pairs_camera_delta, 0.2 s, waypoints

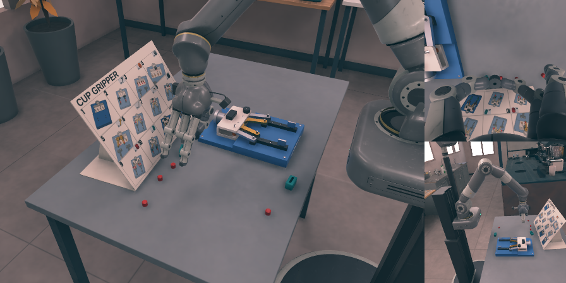R -49 -15 1034, -1 79 62, -50 53 -69, 20, tips 0 -24 158, 30 106 171, 0 20 160, -30 106 171. Base. Camera 750, 0 -79 -61

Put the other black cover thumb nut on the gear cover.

position x=+42 y=-29 z=+34 rotation rx=+0.0 ry=-0.3 rz=-1.1 grip=-15 thumb thumb_x=+0 thumb_y=+2 thumb_z=+0 index index_x=+0 index_y=+0 index_z=+0 middle middle_x=+0 middle_y=-4 middle_z=-2 ring ring_x=+0 ring_y=+0 ring_z=+0 | base forward=+0 left=+0 turn_left=+0.0
